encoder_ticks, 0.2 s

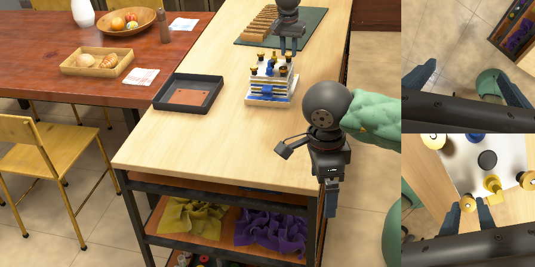R joints 134 53 -126 121 -68 80 -3, 632 -260 146, -1 -1 -100, 87 -49 0, 29. L joints 142 69 -126 98 108 -100 25, 692 559 261, 0 0 -100, 0 -100 0, 110. Torso joints 460. Base. Camera 859 1207 927, 8 -80 -60, -99 0 -13
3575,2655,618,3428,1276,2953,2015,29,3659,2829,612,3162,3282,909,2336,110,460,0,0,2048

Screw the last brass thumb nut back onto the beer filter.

3604,2641,580,3427,1290,2926,2323,0,3659,2828,613,3162,3282,908,2336,110,460,0,0,2048
